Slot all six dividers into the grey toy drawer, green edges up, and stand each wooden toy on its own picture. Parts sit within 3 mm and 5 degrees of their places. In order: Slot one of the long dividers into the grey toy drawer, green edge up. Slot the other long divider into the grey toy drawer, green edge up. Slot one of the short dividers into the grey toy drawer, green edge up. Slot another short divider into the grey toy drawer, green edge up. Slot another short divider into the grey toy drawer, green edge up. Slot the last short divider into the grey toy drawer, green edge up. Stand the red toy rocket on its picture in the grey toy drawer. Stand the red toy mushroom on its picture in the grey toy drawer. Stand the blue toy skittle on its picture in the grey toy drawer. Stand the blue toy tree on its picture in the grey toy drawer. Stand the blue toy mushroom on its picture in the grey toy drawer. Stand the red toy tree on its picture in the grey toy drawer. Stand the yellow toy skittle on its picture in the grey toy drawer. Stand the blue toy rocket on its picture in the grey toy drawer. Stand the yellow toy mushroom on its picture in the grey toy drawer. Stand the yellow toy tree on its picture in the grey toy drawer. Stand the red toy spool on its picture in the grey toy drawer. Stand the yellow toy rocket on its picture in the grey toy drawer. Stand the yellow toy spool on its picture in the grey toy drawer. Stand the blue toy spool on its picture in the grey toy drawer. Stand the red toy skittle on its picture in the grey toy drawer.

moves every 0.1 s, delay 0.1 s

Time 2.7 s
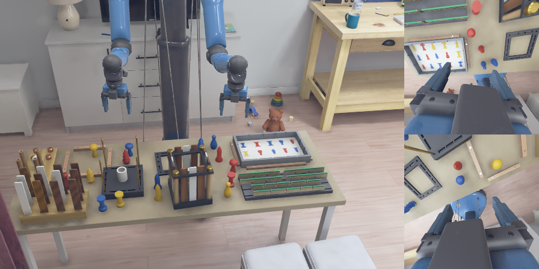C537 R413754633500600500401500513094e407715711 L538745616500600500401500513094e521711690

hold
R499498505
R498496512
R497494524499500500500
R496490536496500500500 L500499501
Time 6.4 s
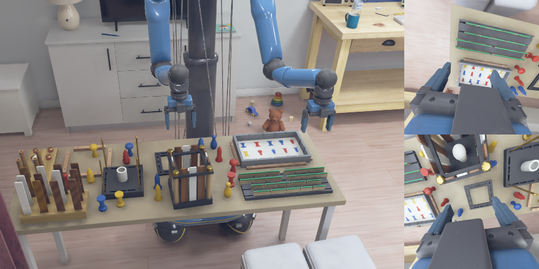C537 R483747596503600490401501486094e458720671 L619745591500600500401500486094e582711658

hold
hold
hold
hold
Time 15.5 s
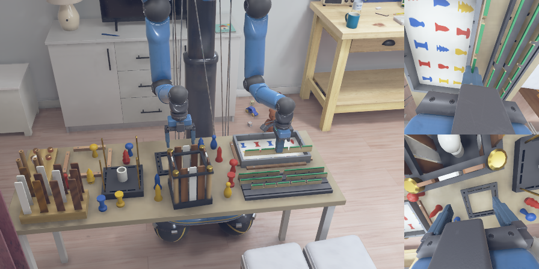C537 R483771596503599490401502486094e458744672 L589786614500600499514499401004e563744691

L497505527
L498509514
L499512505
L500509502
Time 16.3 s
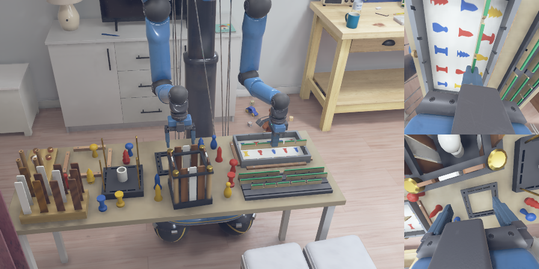C537 R483771596503599490401501486094e458744672 L587791625500600500514500401004e561744699

hold
L500503500
L500506500
L499506500
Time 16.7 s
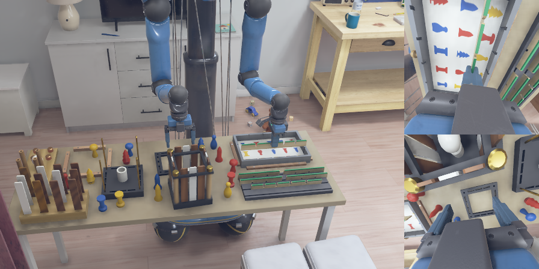C537 R483771596503599490401502486094e458744672 L587792625500600500514500401004e561744699

L499505500
L500504500
L500504500
L500504500
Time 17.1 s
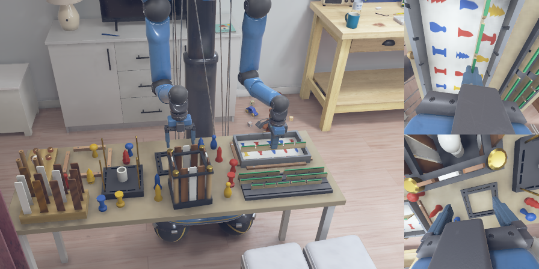C537 R483771596503599490401502486094e458744672 L587795625500600500514500401004e560744700

L500504500
hold
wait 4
L500499501
hold
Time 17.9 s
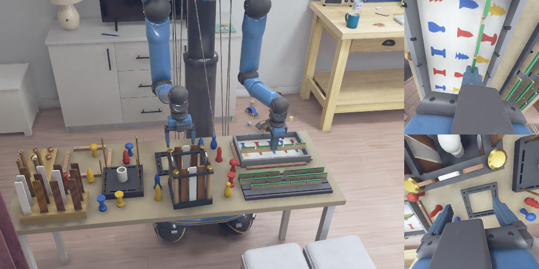C537 R483771596503599490401501486094e458744672 L587796625500600500514500401004e560744700

hold
L499500500
hold
hold
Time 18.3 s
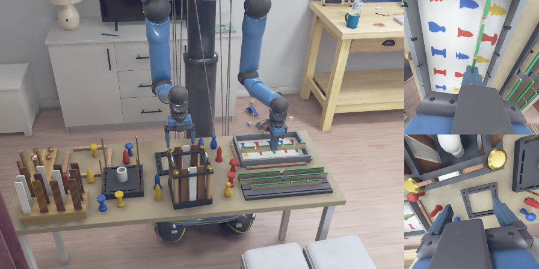C537 R483771596503599490401501486094e458744672 L587796625500600500514500401004e560744700

L500503500
L500507500
L500509500
L500510501
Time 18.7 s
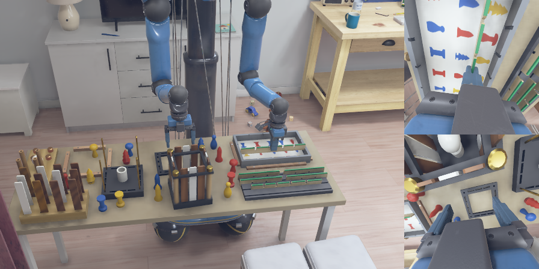C537 R483771596503599490401502486094e458744672 L587798625500600500514500401004e560744700

L500511501
L500511500
L500508500
L500505500
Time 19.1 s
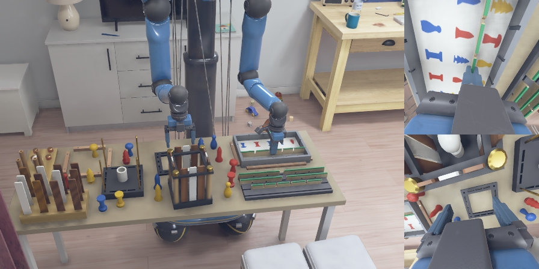C537 R483771596503599490401501486094e458744672 L587802625500600500514500401004e560744700

hold
hold
L500500500
hold
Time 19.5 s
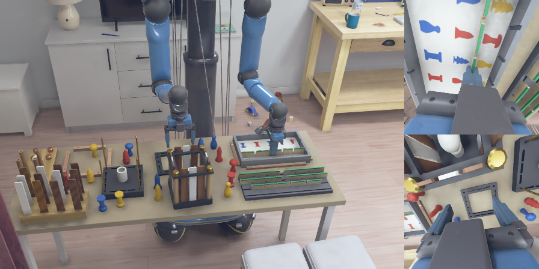C537 R483771596503599490401502486094e458744672 L587803625500600500514500401004e560744700

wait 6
L500500500500500500517
hold
hold
hold
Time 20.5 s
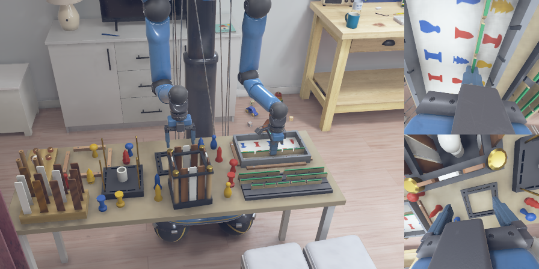C537 R483771596503599490401502486094e458744672 L587803625500600500514500401004e560744700

hold
hold
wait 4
L500498501
L499491501
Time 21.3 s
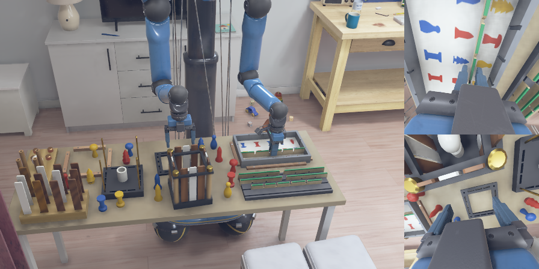C537 R483771596503599490401502486094e458744672 L587803625500600500514500401021e560744700

L500483499
L501474491
L503469480
L505476464
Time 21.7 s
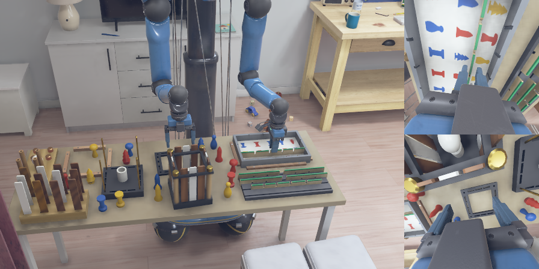C537 R483771596503599490401501486094e458744672 L587796624500600500514500401021e561744699

L506488452
L507498447
L507504446
L507507446
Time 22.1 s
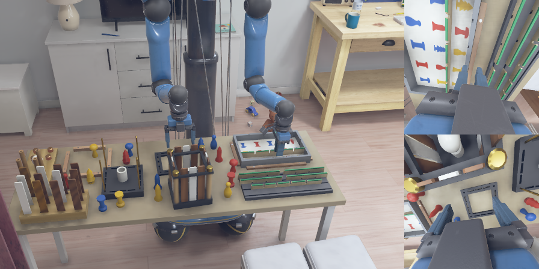C537 R483771596503599490401501486094e458744672 L590789605500600500514500401021e567743680

L507509447
L506509451
L505507458
L504505469
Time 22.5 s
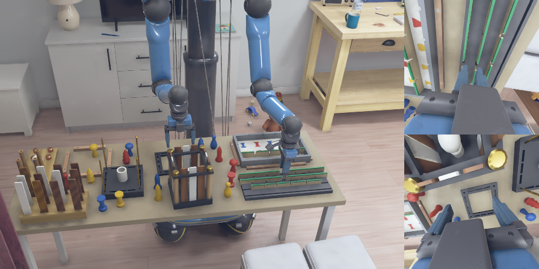C537 R483771596503599490401501486094e458744672 L594794579500600501514501401021e573735654

L503503481
L501502491
L500501496
hold
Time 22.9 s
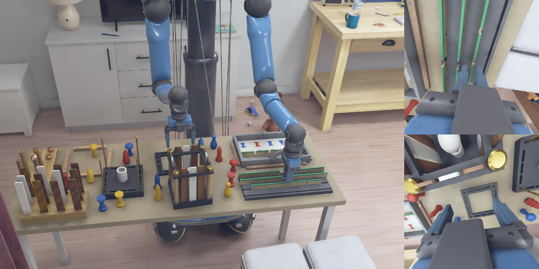C537 R483771596503599490401501486094e458744672 L595795572500600500514500401021e574732649

hold
hold
L500505500
L500511500
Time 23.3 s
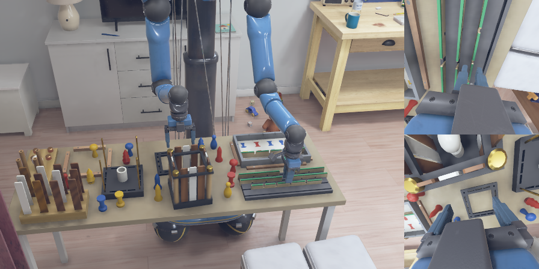C537 R483771596503599490401502486094e458744672 L595795571500600500514500401021e574732649

L501516500
L501518499
L500513500
L500506500
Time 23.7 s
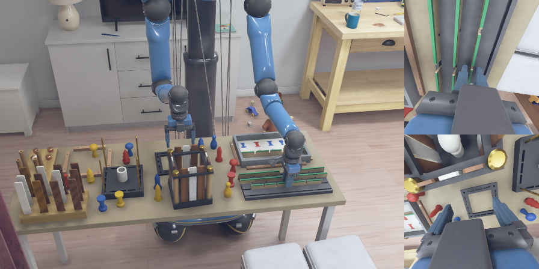C537 R483771596503599490401501486094e458744672 L595802571500600500514500401021e575731648

hold
hold
hold
L499500501500500500479
hold
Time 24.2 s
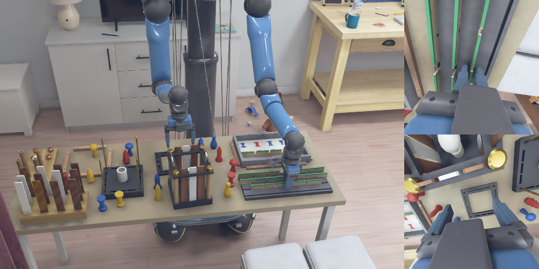C537 R483771596503599490401502486094e458744672 L595803571500600500514500401021e575731648

L500500500
hold
hold
hold
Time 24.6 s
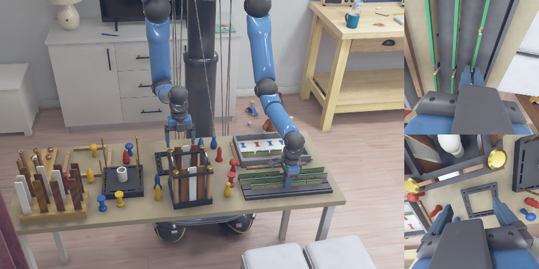C537 R483771596503599490401502486094e458744672 L595803571500600500514500401004e575731648

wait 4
L500499500
L500498500
L500494500
L500487500
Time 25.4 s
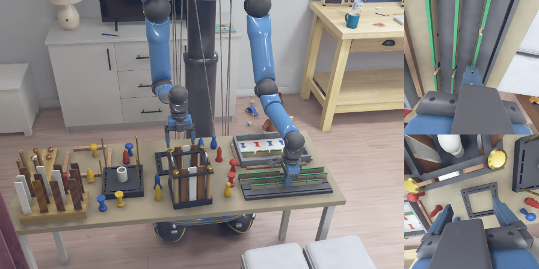C537 R483771596503599490401501486094e458744672 L595803571500600500514500401004e575731648

L500475501500501500500
L499461504500505500500
L499459508500509500500
L499469512501514500500
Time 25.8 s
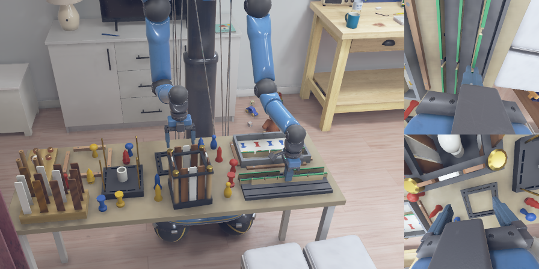C537 R483771596503599490401501486094e458744672 L595792572500600500511500401004e574732650

L498481514501517500500
L498490514500518500500
L498497514500519500500
L499499514501519500500
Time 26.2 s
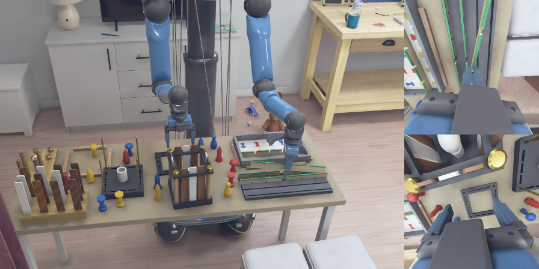C537 R483771596503599490401502486094e458744672 L594783577500600500487500401004e573735654

L498500514501518500500
L498501514500518500500
L498501515500519500500
L498500514500519500500
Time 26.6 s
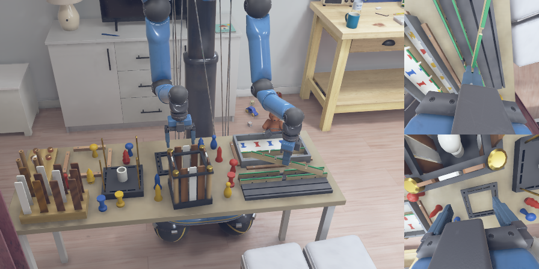C537 R483771596503599490401502486094e458744672 L593783584500600500456500410004e572738661

L498501514500518500500
L498501515500518500500
L498501515501518500500
L498501514501518500500
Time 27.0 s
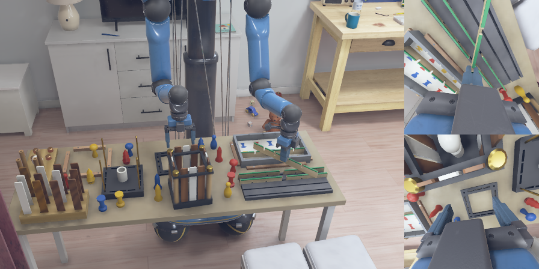C537 R483771596503599490401502486094e458744672 L592783591500600500432500426004e570740667

L498500514500519500500
L498500514500519500500
L499500514500518500500
L499501515500518500500
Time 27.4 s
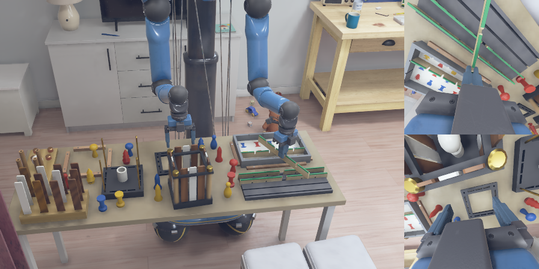C537 R483771596503599490401502486094e458744672 L591783597500600500414500449004e569742673

L498501514500518500500
L498501514501518500500
L498500514501519500500
L498500515500519500500
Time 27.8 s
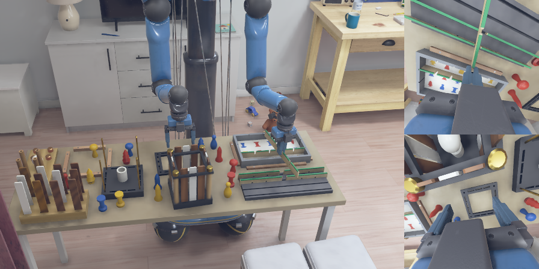C537 R483771596503599490401502486094e458744672 L590784603500600500403500475004e567743678

L498500514500518500500
L498501514500518500500
L498501514500518500500
L498501514500518500500
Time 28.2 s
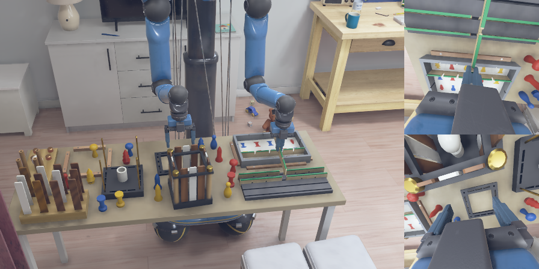C537 R483771596503599490401502486094e458744672 L589784609500600500400500499004e566744683

L498501515500519500500
L498500514500519500500
L498500514500518500500
L499500514500518500500
